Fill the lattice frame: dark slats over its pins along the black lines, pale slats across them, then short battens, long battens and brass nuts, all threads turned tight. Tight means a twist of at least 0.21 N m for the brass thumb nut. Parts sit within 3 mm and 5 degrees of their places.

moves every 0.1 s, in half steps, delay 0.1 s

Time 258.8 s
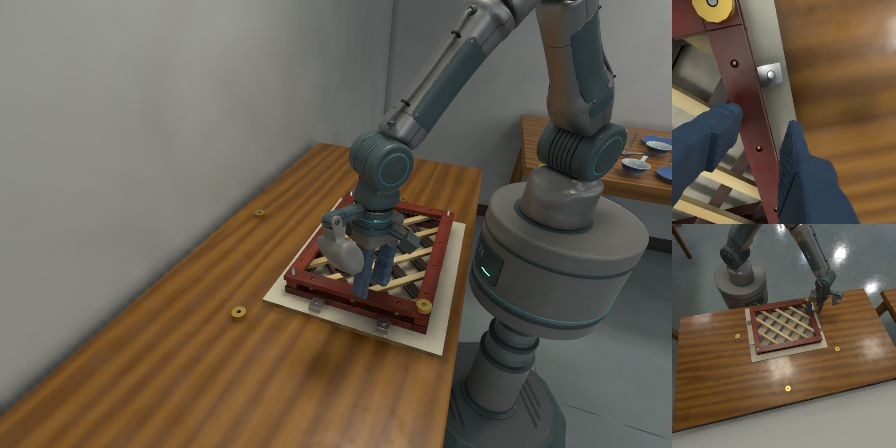C534 R513621373495600493433491427037e579495410

R448496507498428501500
R447498508500428500500
R446498506500428500500
R445498505499428502500
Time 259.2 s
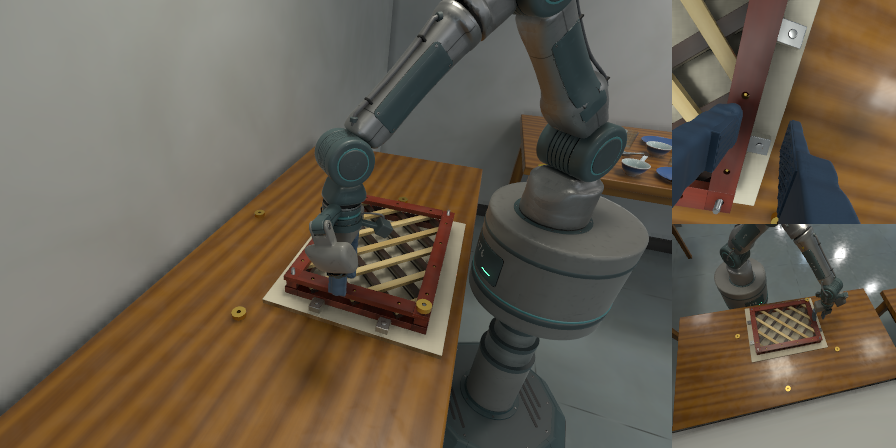C534 R504621374498600491470491405037e573499410

R447496508498428502500
R448498507500428502500
R447498509500430500500
R447498506500430500500
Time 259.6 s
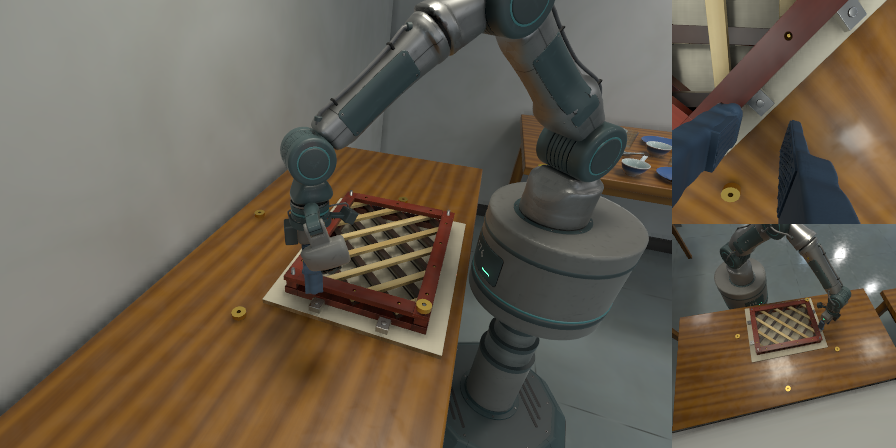C534 R491621376503600492526491404037e564508410

R446496508499428502500
R446498509499428502500
R446498509499428502500
R447498509499428501500
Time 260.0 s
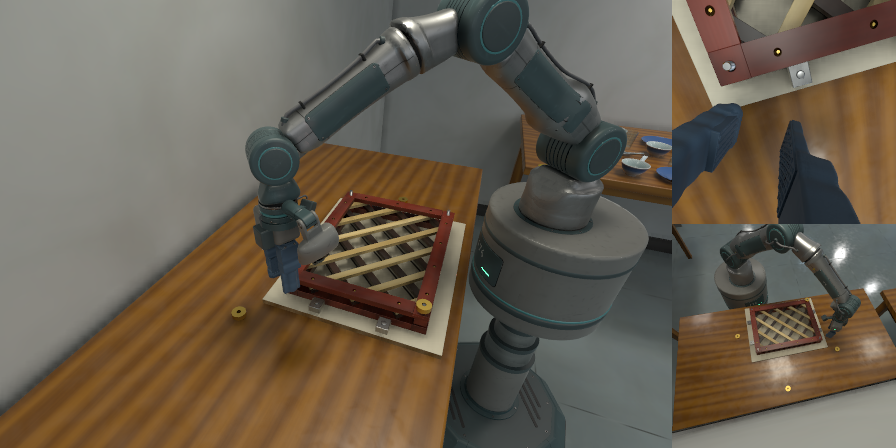C534 R481621377506600494564491424037e558515410

R446500508498428501500
R445512508500430500500
R445530507500430500500
R451548507498436501500
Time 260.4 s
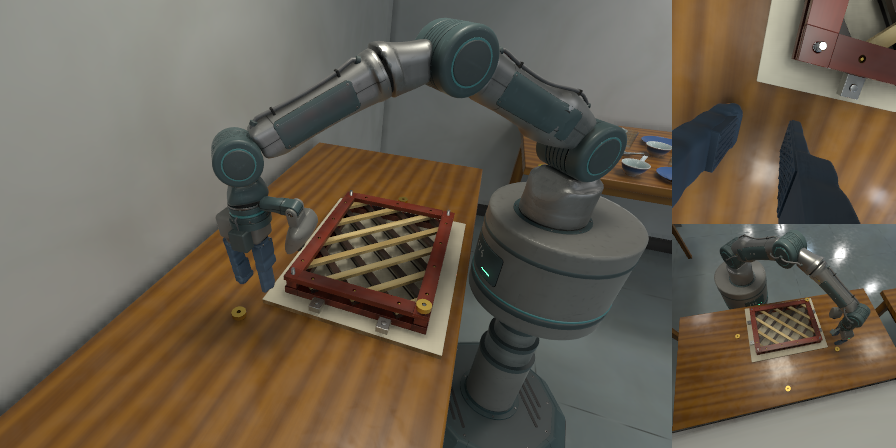C534 R470622378509600497593491464037e550528409

R461556509498446502500
R475546507500464502500
R488526504500480502500
R498508502
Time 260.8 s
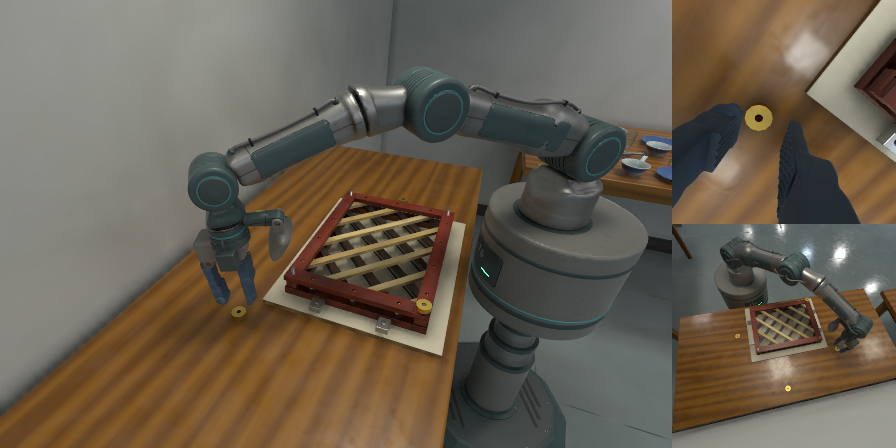C534 R460633379509600501600491502037e543547407

hold
hold
hold
R502506500
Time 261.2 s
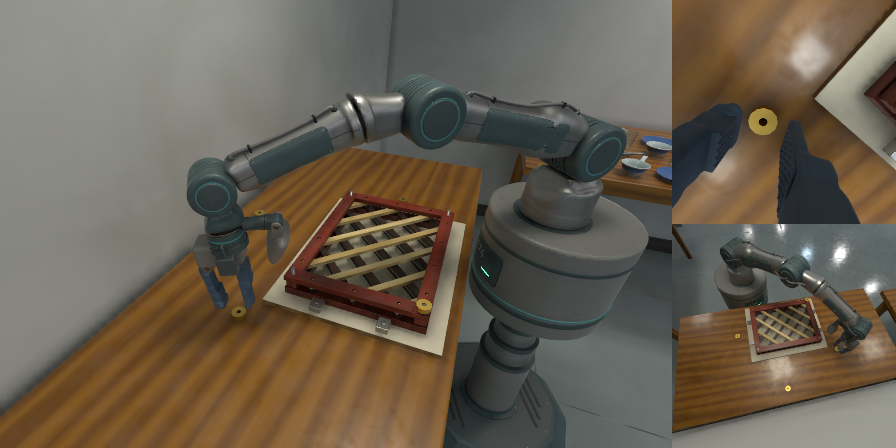C534 R460633379509600500600491504037e543547407

R502516500
R502526500
R502528502
R504524502
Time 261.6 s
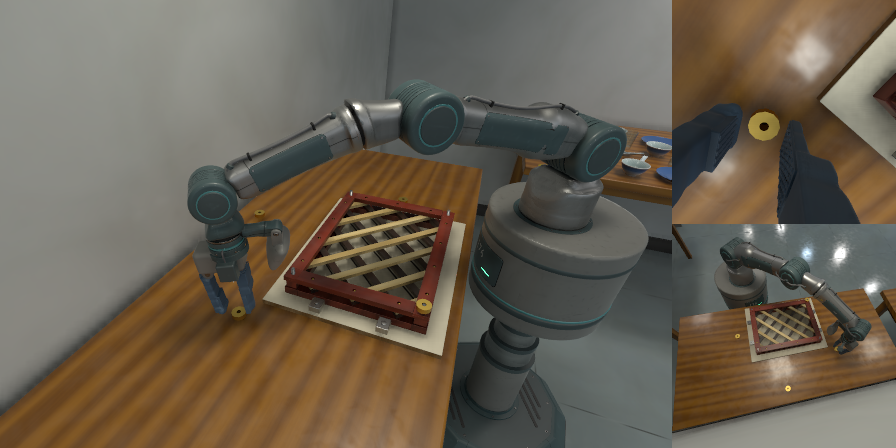C534 R460637379509600501600491504037e542549407

R504520502
R504514502
R504510502
hold
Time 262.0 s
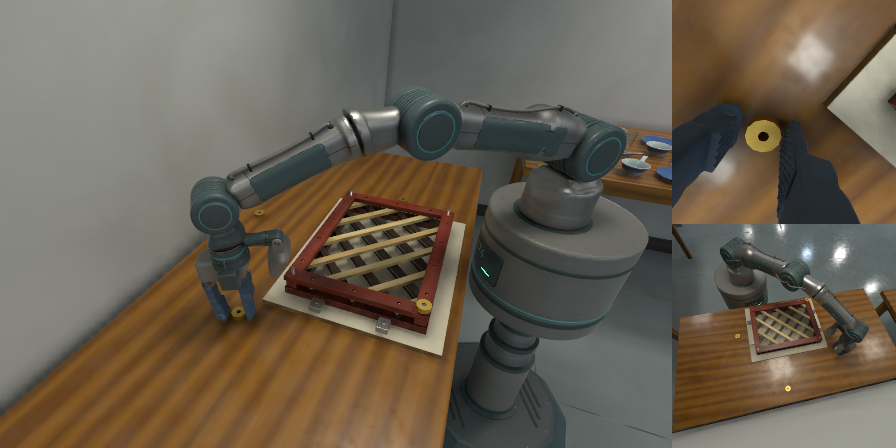C534 R460642379509600501600491504037e541552407

hold
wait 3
R502496502500500500480
hold
hold
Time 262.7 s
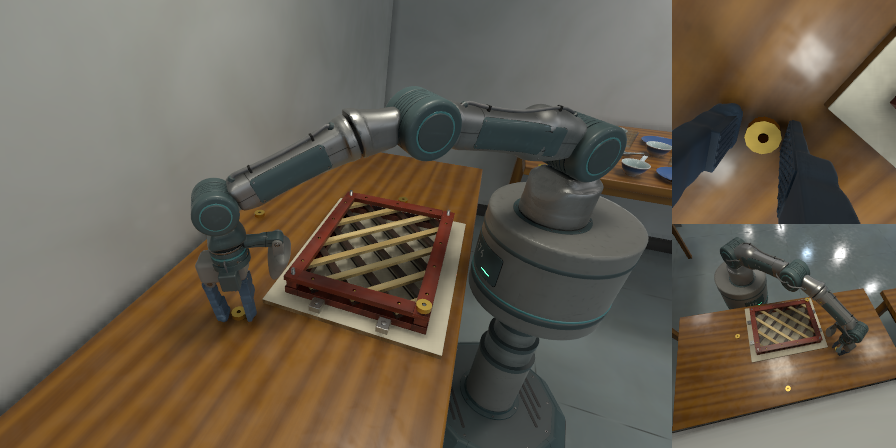C534 R460642379509600501600491504034e541553407

hold
hold
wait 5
R506496502
hold
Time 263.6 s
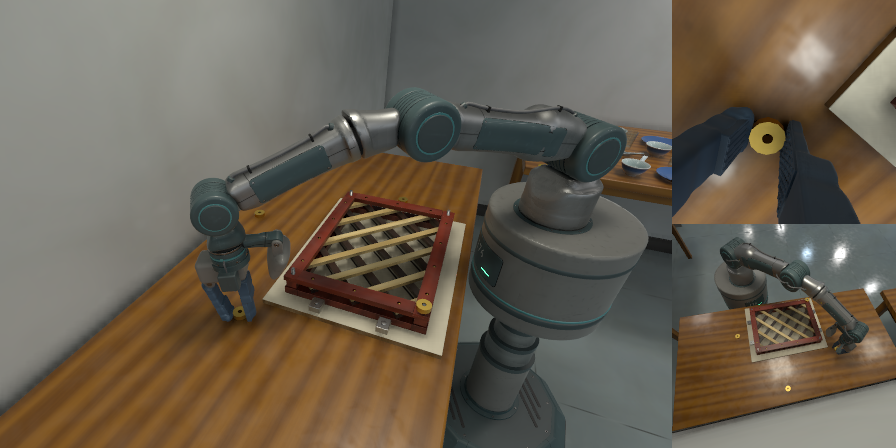C534 R460642379509600501600491504027e541552407

hold
hold
R504492502498498500500
R506482504498494500500
R511462511500482500500
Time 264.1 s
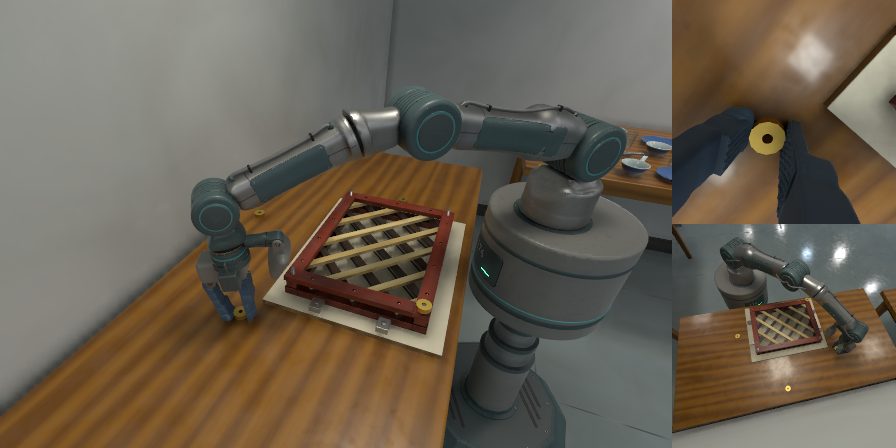C534 R460642379509600500599491504027e542551407

R517446515500468502500
R527432523500450500500
R533426530500436500500
R538430536500426500500
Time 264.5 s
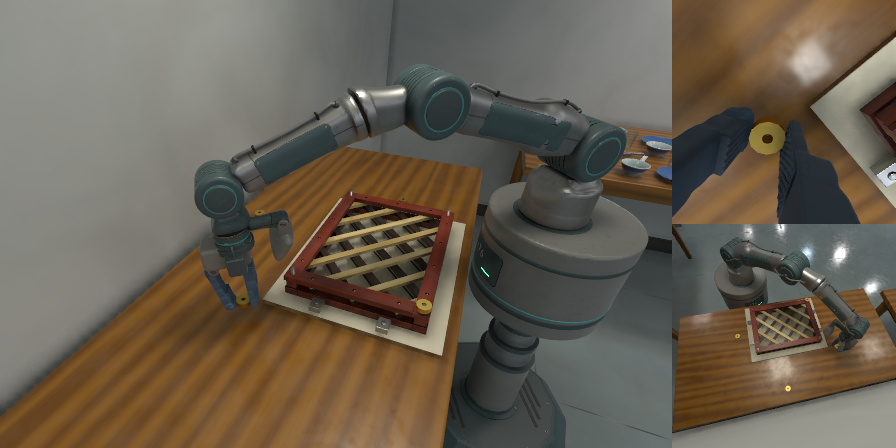C534 R463633381508600502597492524027e544541408

R537440535500422500500
R539460537501422498500
R537478537501422498500
R538492536500422500500
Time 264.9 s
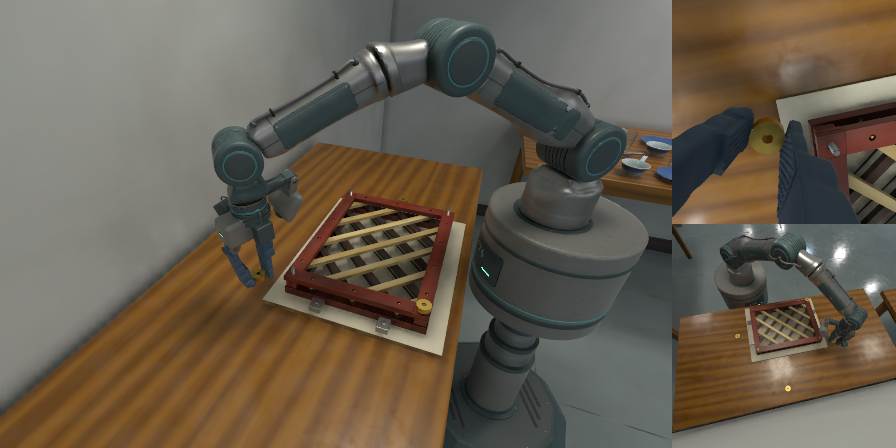C534 R471621389506600507566491574027e553522412

R538494534500422500500
R538496532500424500500
R535498532500428500500
R529500526500440500500
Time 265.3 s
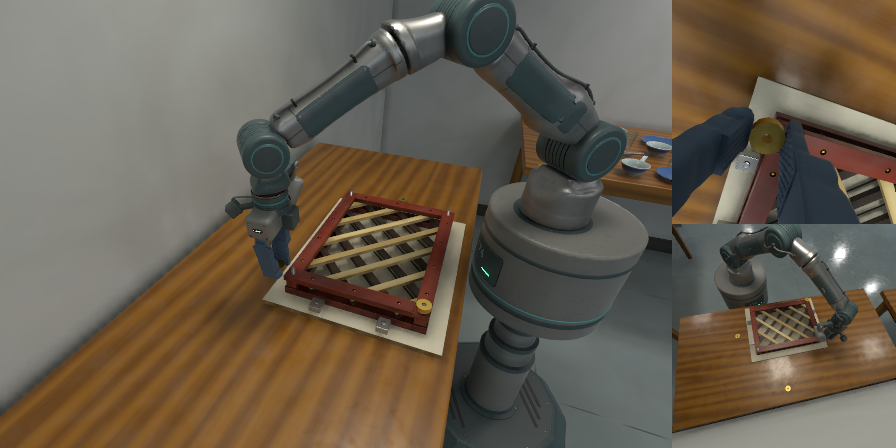C534 R478621395502600509519491598027e558513414

R522500522500456500500
R514498512500474500500
R508498507500488500500
hold
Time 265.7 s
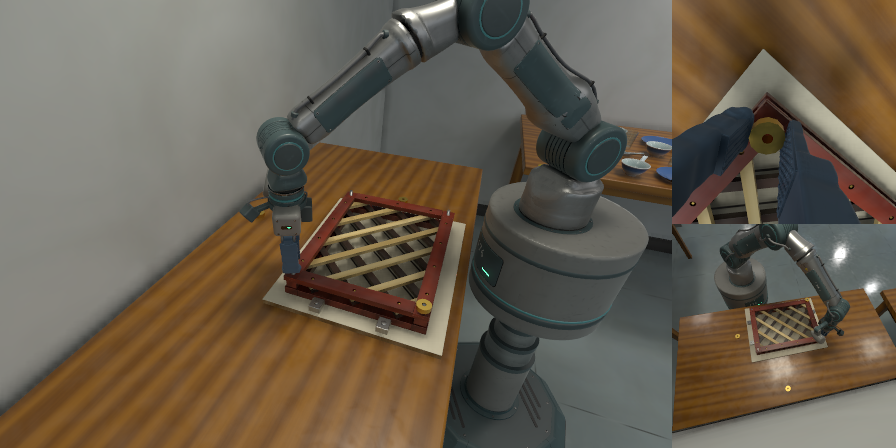C534 R482622399499600509492491599027e561510416

hold
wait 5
R502502502
R502508502
R502510502
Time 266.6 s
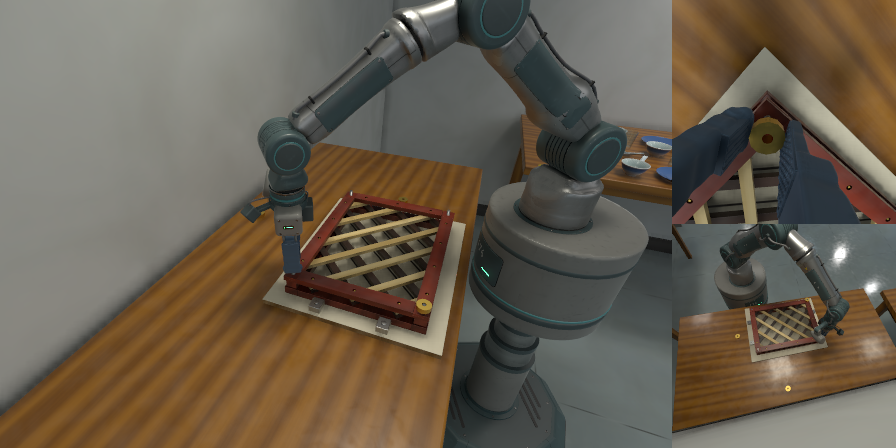C534 R482622399499600509491491599027e560510416

R502506502
R502504502
R502506502
R502508500
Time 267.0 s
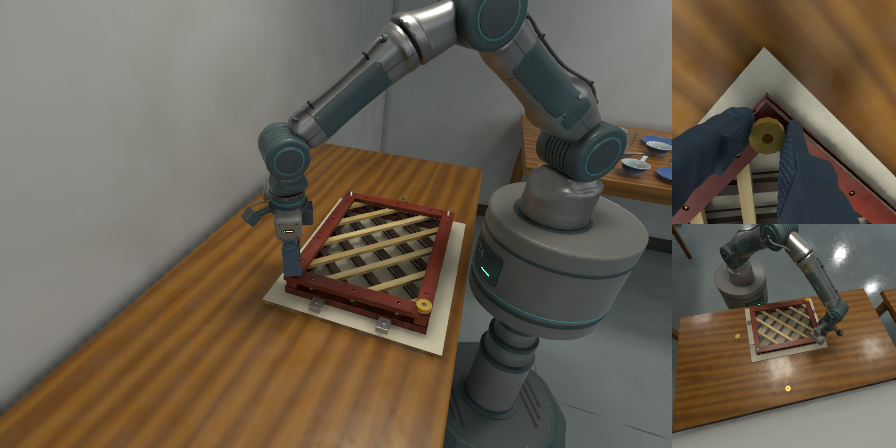C534 R481624399499600509491491599027e560510415

R502508500
R504506500
R504502502
R502500502
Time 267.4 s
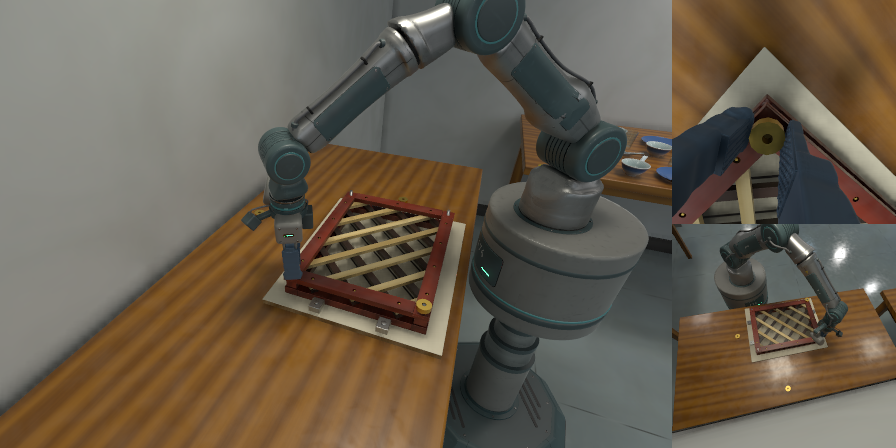C534 R481626399499600509491491599027e559511415

R502502502
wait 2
R506502503500522500500
R508502501500548500500
R512500499500582500500
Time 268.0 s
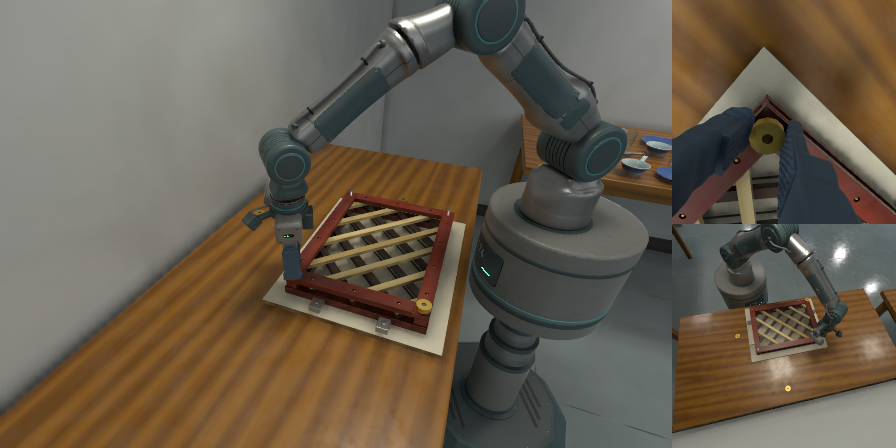C534 R482626399500600509500491600027e559512415

R514500496502604500500
R515500493502616500500
R513498490502620499500
R511498488500620500500
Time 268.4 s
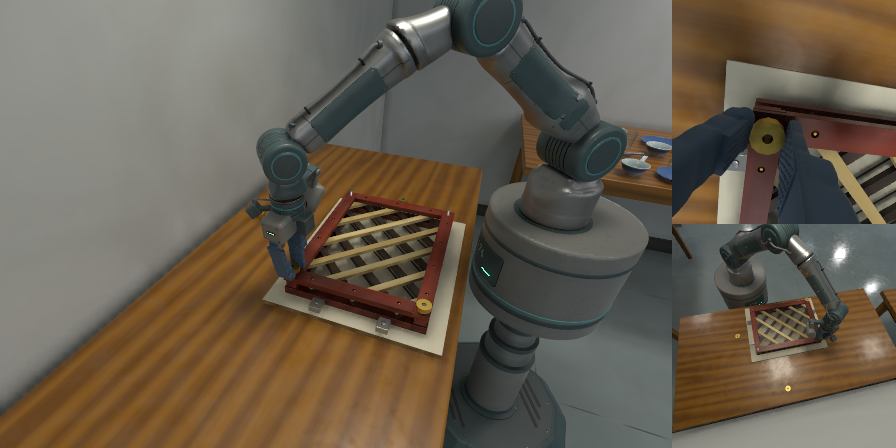C534 R484626398506600507564491576027e558513415

R509498486501620499500
R503498485501620498500
R500498485500620500500
R497498485500620500500
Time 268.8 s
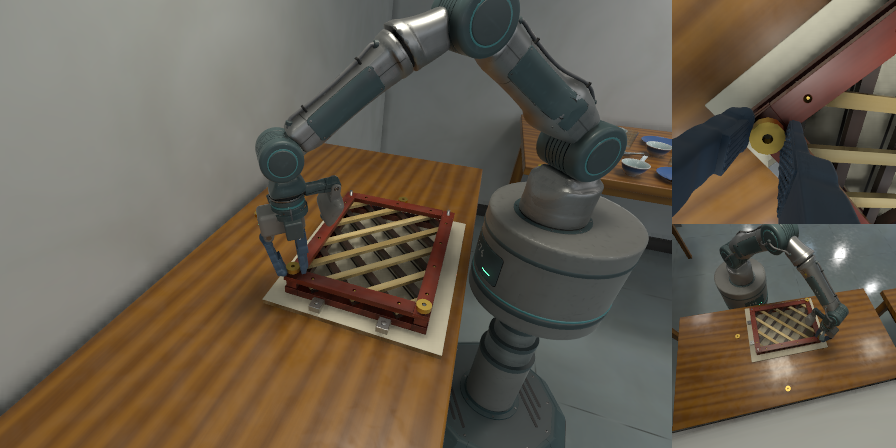C534 R486626396509600502598491515027e558513416

R494498484500620500500
R490498486500620500500
R486498489500620500500
R487498492500618500500
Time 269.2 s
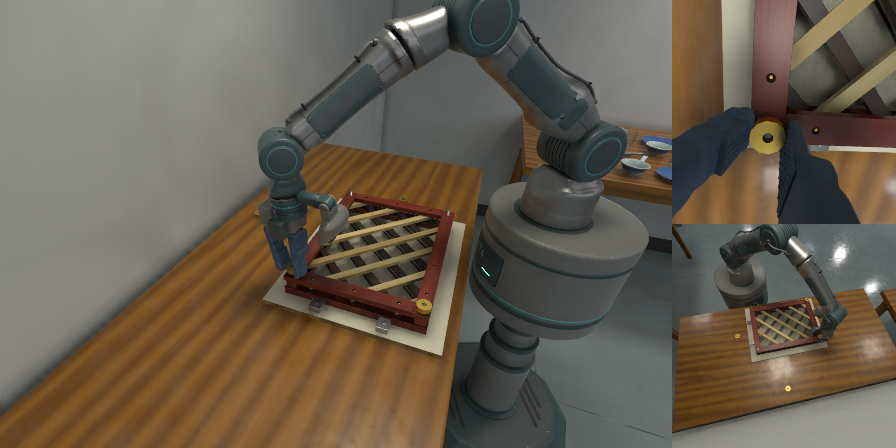C534 R484626392507600494571491430026e558513417

R485498495499618502500
R485498498499620502500
R485498501499620502500
R485498505500620502500
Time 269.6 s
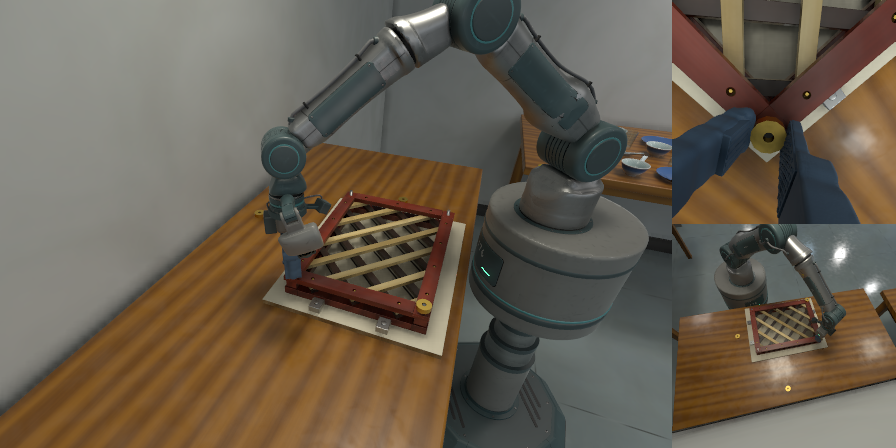C534 R482626391500600491497491400026e559511418

R487498507500618502500
R489498510501618502500
R489498513501618502500
R492498515501620501500
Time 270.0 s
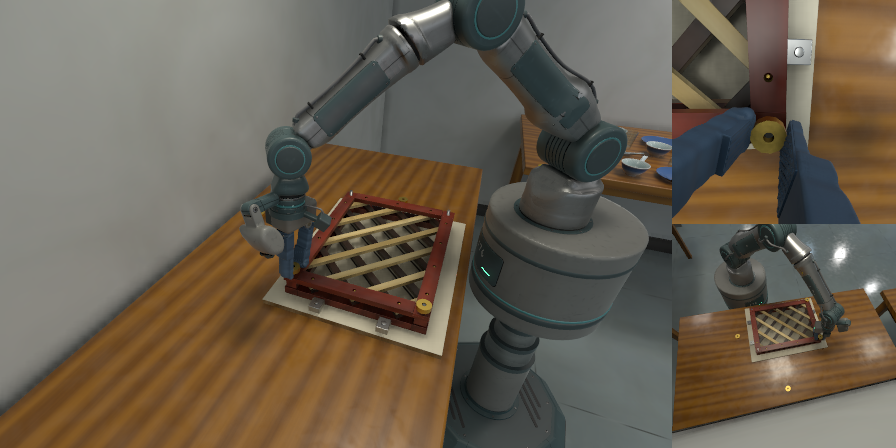C534 R479626393493600494425491435026e560510417

R495498516502620501500
R497498516502618501500
R500498516500618500500
R504498514500618502500
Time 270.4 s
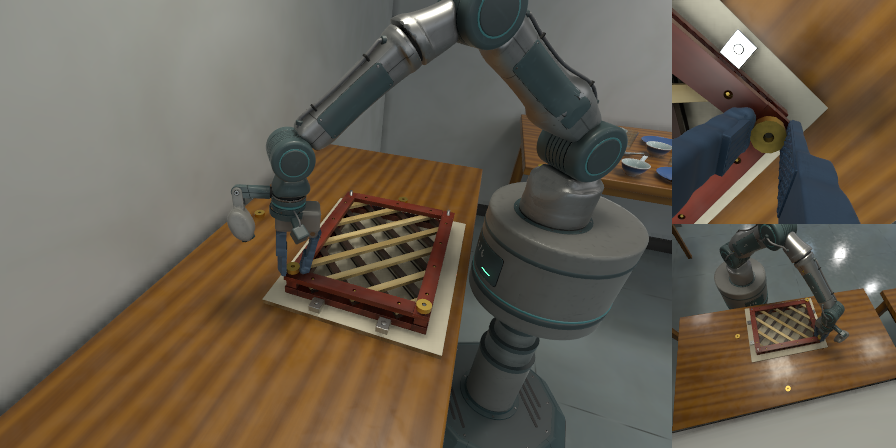C534 R478627396491600501401491511026e560510416

R507498513502614502500
R506498510503596501500
R506498508501572502500
R503498506501540501500
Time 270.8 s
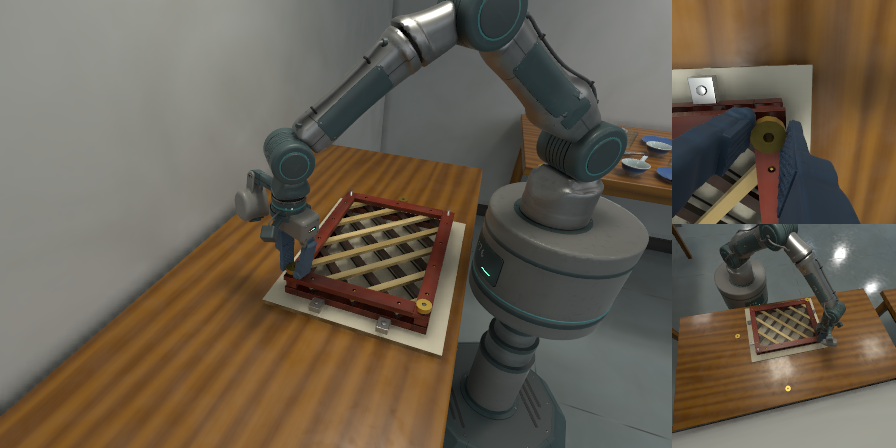C534 R480627398494600506428491569026e560511416

hold
hold
hold
R496498505502500501515
R495498506502496501500
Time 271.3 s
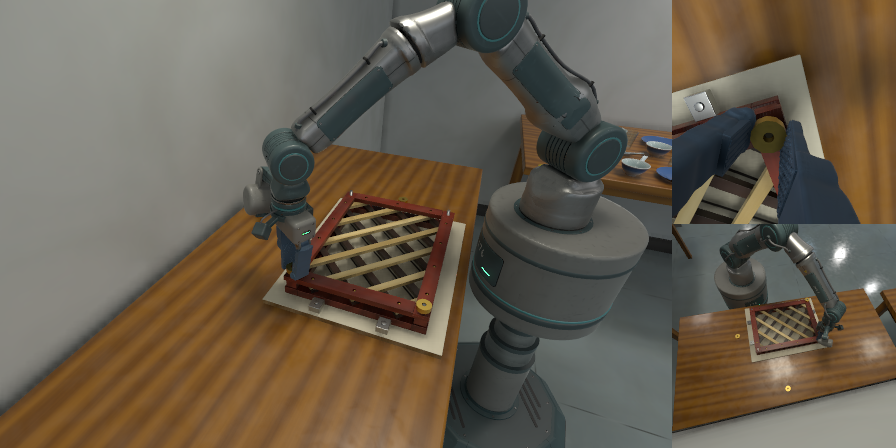C534 R480627398495600507442491581026e560511415

R491498506500478503500
R493498502499454502500
R493496496499424502500
R493496490500402500500
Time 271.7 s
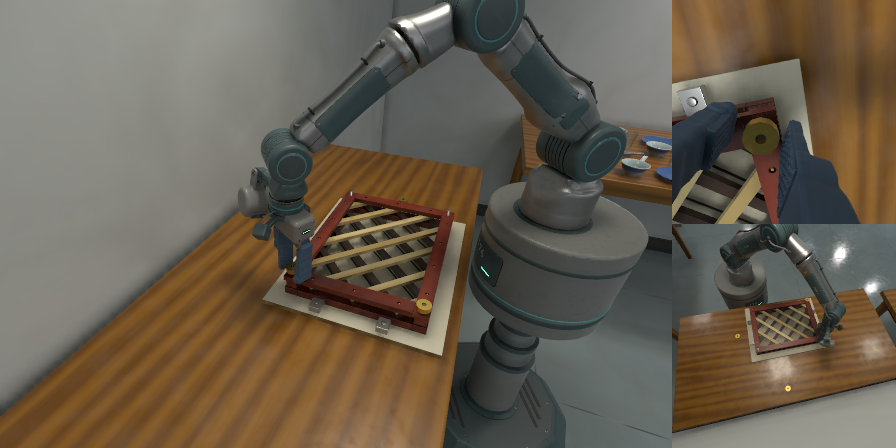C534 R478627398493600506426491567041e559511416

R494498485500390500500
R496496482500388500500
R502498483498386500500
R503496482498386500500
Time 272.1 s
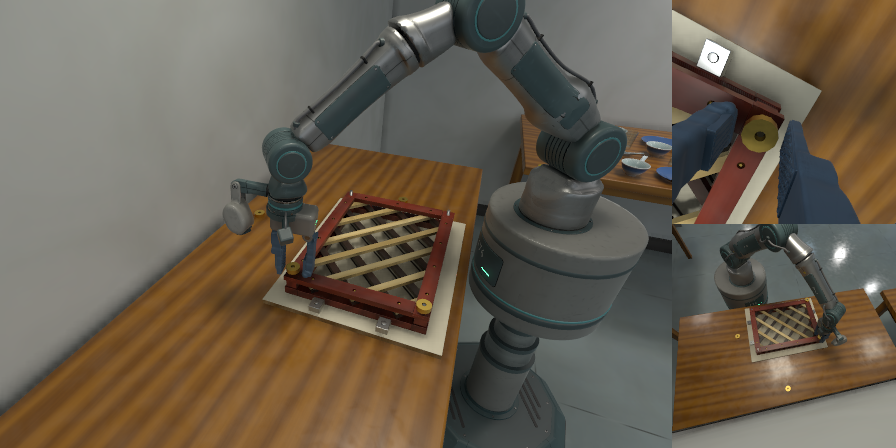C534 R477627396491600501401491508041e559511416

R508498483498386500500
R510496484498388499500
R514498488498388499500
R516496491497386500500
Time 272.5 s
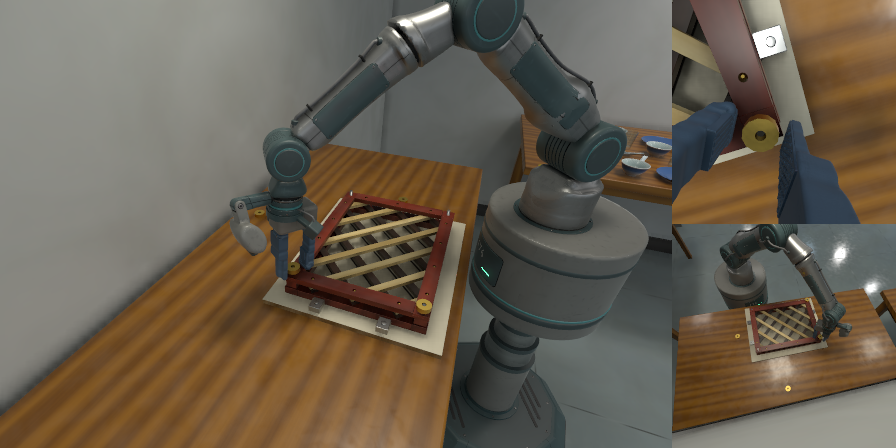C534 R478627392494600494431491428041e559511417

R520498493498386501500
R521496497498386501500
R521498501500386500500
R520498505500388500500
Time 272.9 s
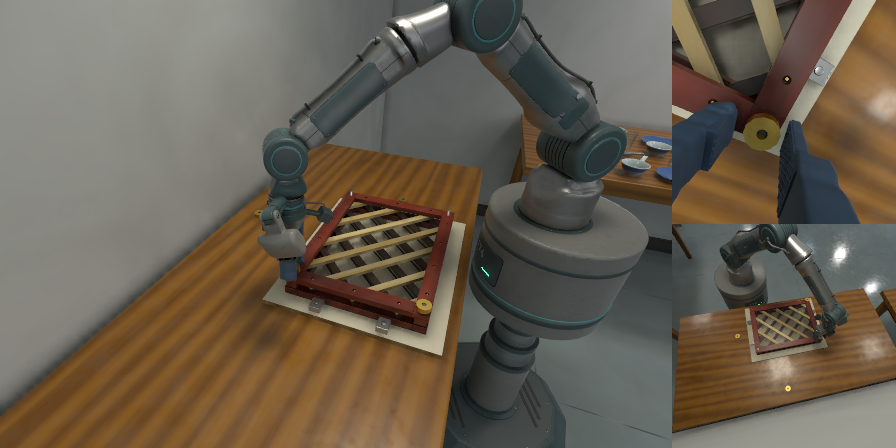C534 R481627390500600491502491400041e559511417

R519498507500388500500
R518496509498388499500
R518496513498386499500
R514496518500386500500
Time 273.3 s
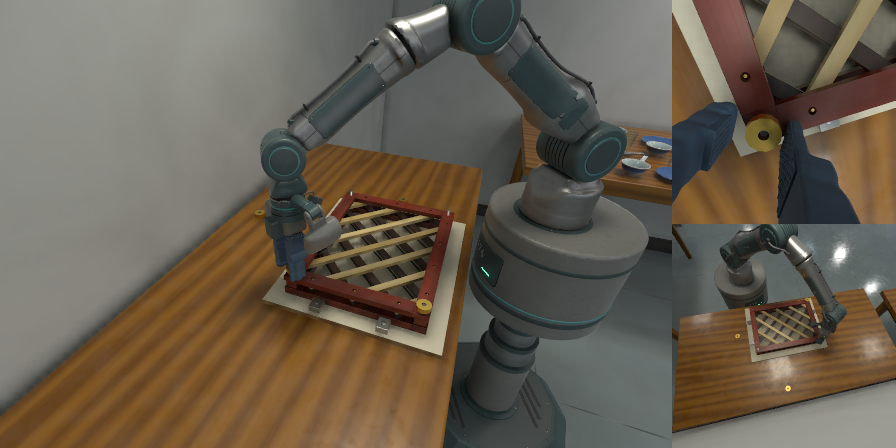C534 R485627391507600493572490431041e558512417

R510496520500386500500
R507498519500388500500
R505498519500388500500
R501498520500388500500
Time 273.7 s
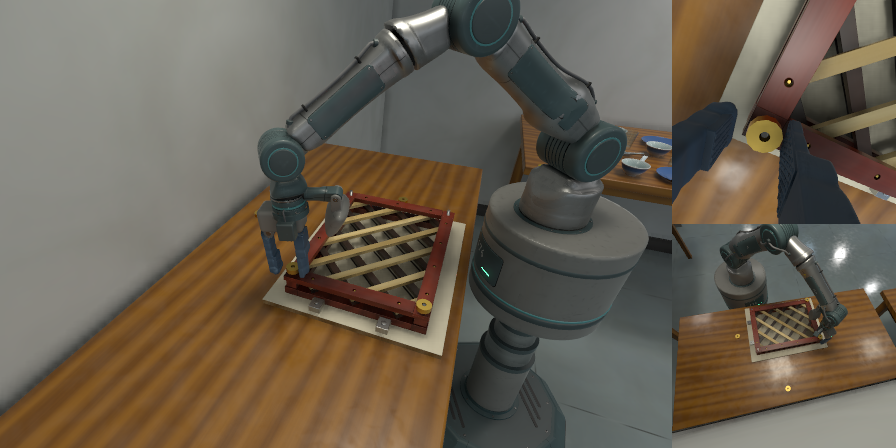C534 R486627395509600500600491502041e558512416

R497496520500386500500
R493498519500386500500
R491498515499386502500
R489498512499392501500
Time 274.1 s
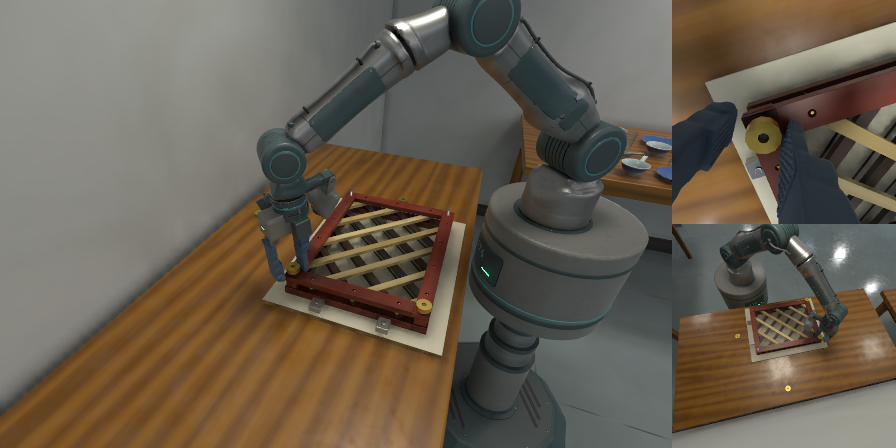C534 R485627398507600507569490572041e558512416

R488496507498410501500
R490496503500434500500
R494496500501462502500
hold
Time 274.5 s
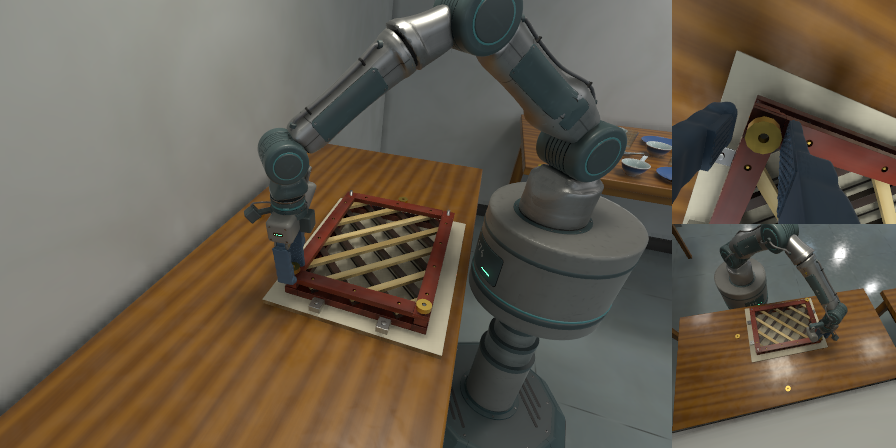C534 R483627399502600509519491598041e559512415

hold
hold
R502498500500502500476
R502498498500504500500
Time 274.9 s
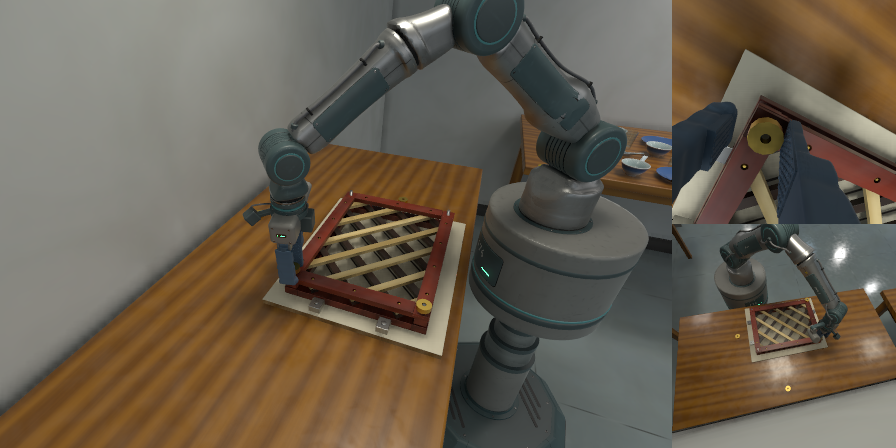C534 R482627399501600509516490598041e559512415

R504498497500522500500
R508498499500546500500
R511498496500576500500
R513498494500598500500
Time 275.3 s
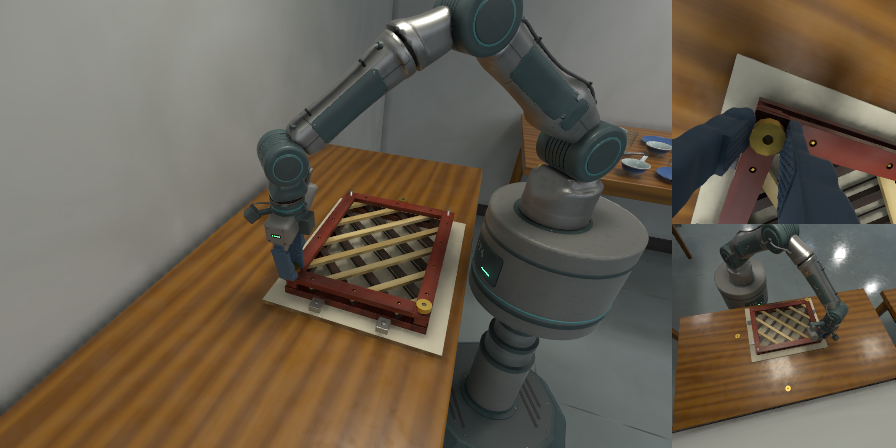C534 R483627398504600509544490590026e558513415

R511498491500610500500
R509498489500614500500
R507498487500614500500
R504498486500614500500
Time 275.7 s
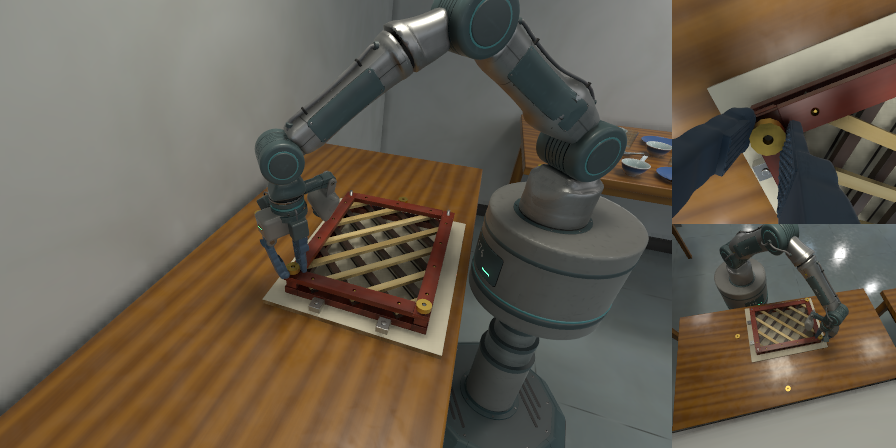C534 R485627396509600503594491533026e558513416

R501498486500612500500
R498498486500612500500
R494498486500612500500
R491498486500614500500
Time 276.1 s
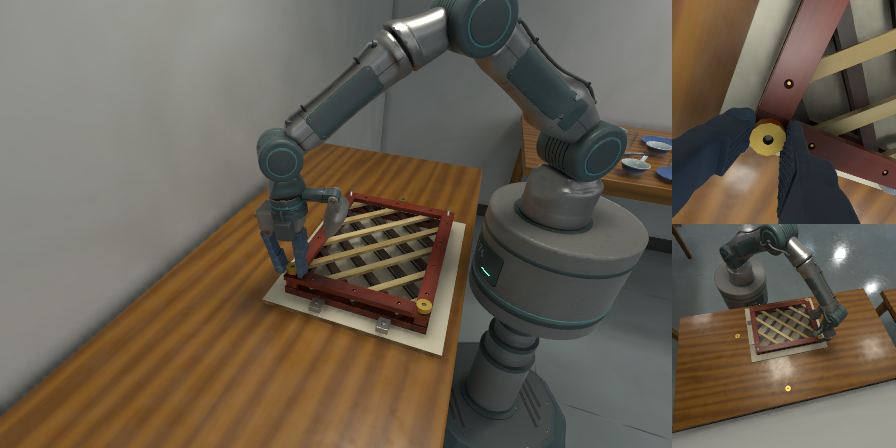C534 R485627394509600497594491467026e558513417

R488498488500614500500
R486498490500612500500
R484498493500612500500
R483498496502612501500
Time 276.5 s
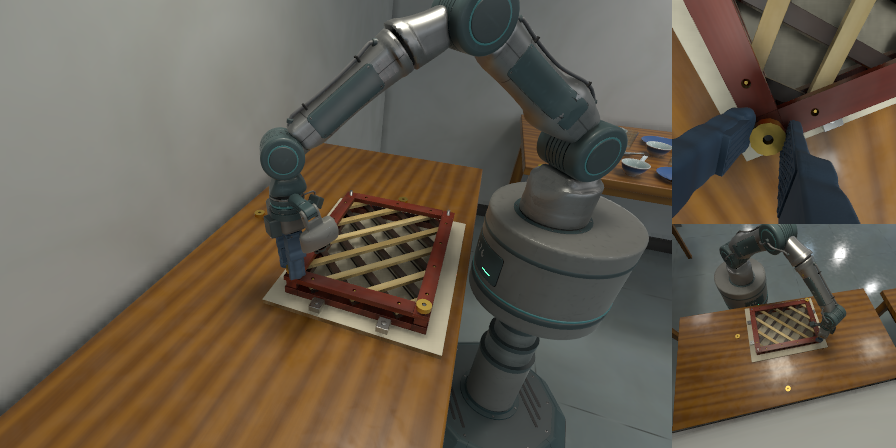C534 R483627392504600491533491406026e558512417

R483498500501612503500
R483498503500612502500
R482498506500612502500
R484498510500614502500
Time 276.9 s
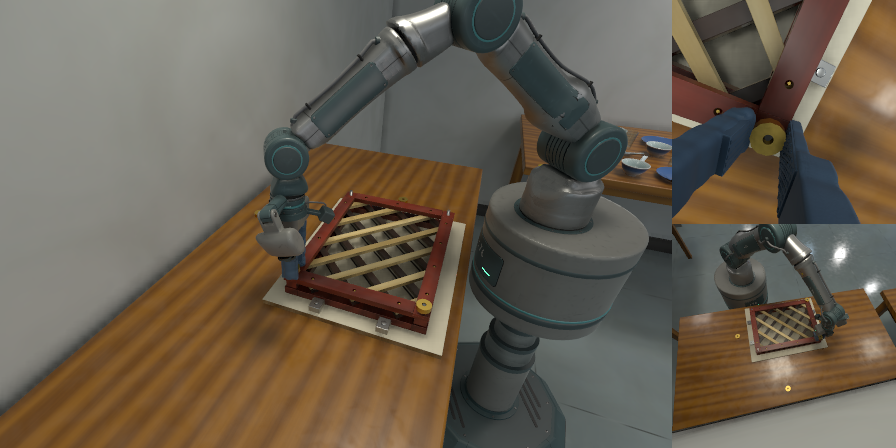C534 R481627392497600492457491410026e559511417

R486498513501612502500
R489496515501612502500
R491496516503612503500
R494496517503614502500
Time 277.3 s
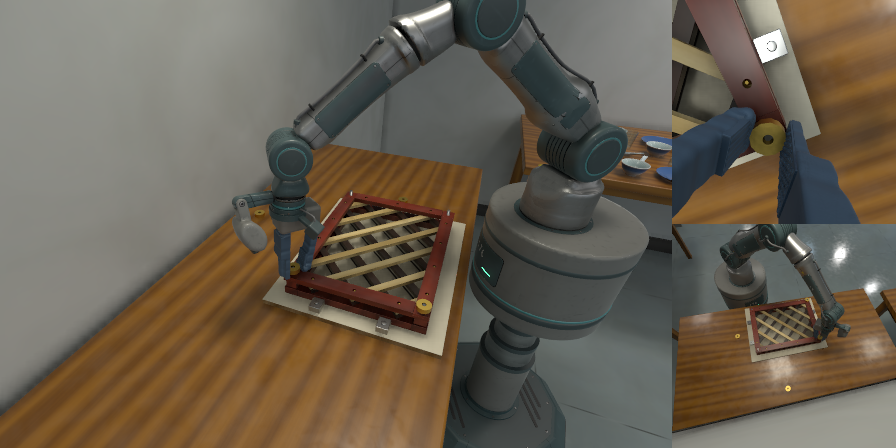C534 R479627393493600495410491457026e560510417

R497496518501612503500
R501496518502612502500
R504496518502612502500
R506496517502610502500
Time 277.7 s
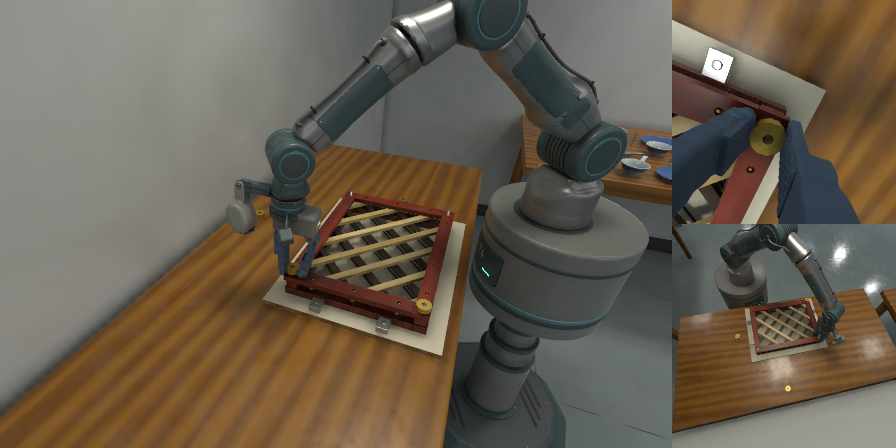C534 R479627396492600503410491542026e560510416

R508496514503592501500
R507496510503568501500
R504496507501536501500
R503496505502514501500
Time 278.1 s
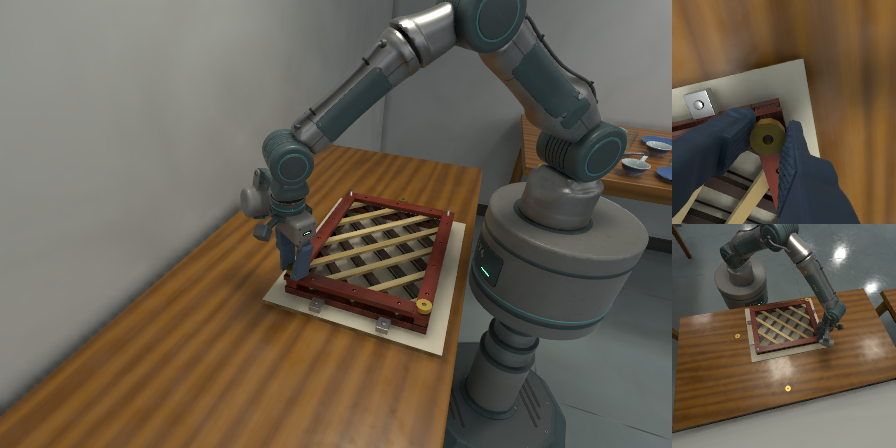C534 R480627398495600507440491580026e560511416

hold
hold
R500496507502498501515
R497496508502496501500
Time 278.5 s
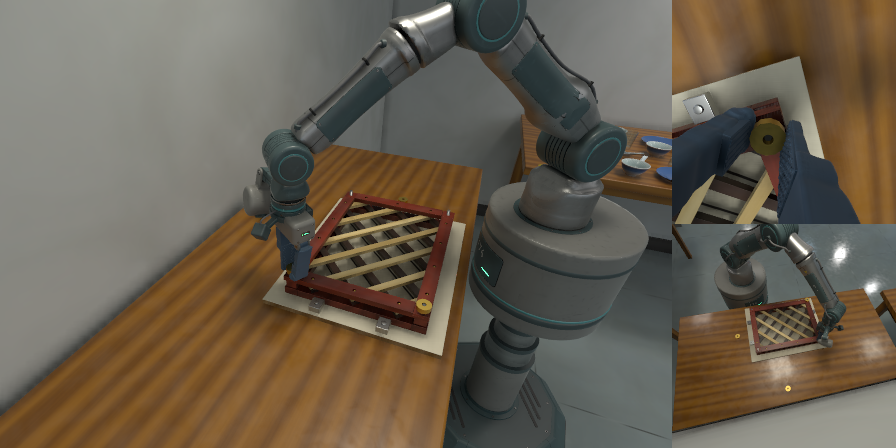C534 R480627398495600507442491581026e560511416

R494496508502478501500
R492498501500454500500
R491498495500422500500
R492498489500400500500
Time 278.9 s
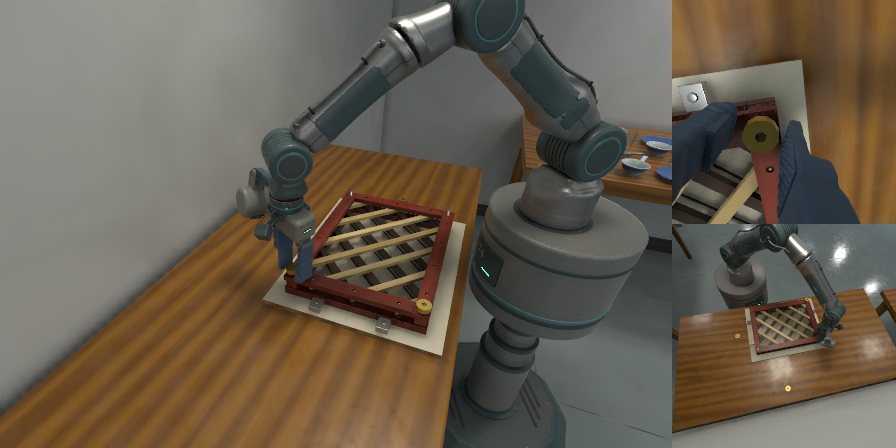C534 R478627398493600506421491561041e559511416

R495498484498390501500
R497498484498388501500
R500496484498386500500
R503496484498386500500
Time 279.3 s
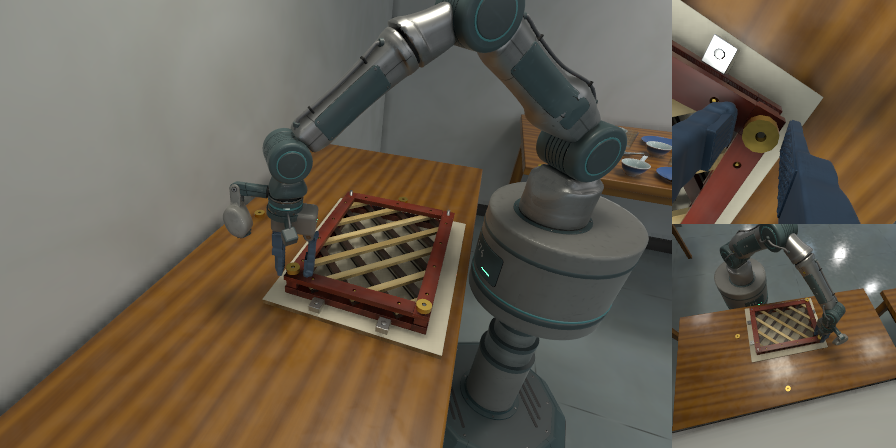C534 R477627395491600499401491488041e559511417

R508498483498388500500
R512498485500388500500
R514498488499386502500
R516496491497386500500
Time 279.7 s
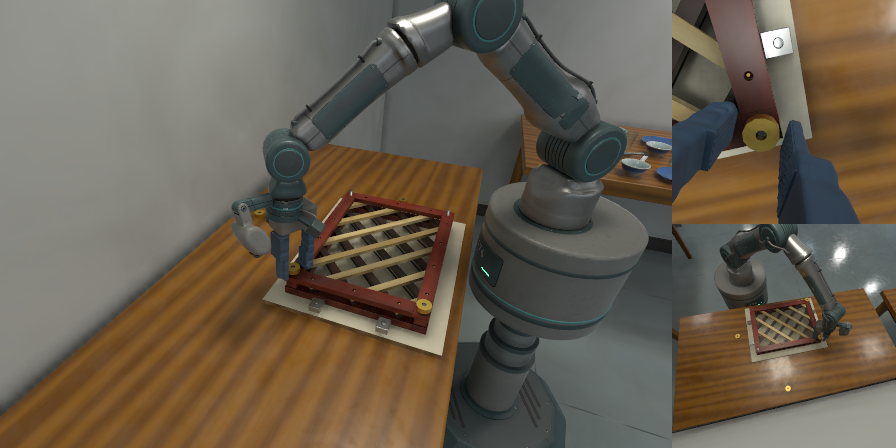C534 R478627392493600494431491428041e559511417

R520496493499386498500
R520496495500388500500
R520498499500386500500
R520498505498386500500
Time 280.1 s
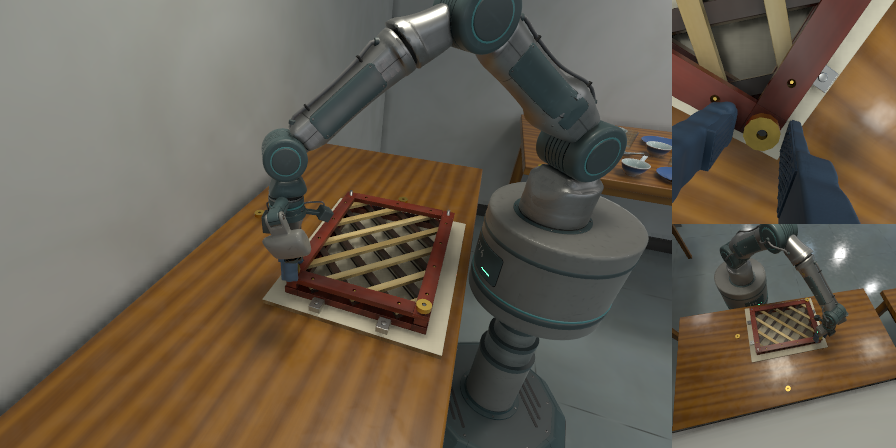C534 R481627390500600491502491400041e559511417

R521498509498386498500
R519496511498388499500
R516496512500388500500
R515496516500388500500
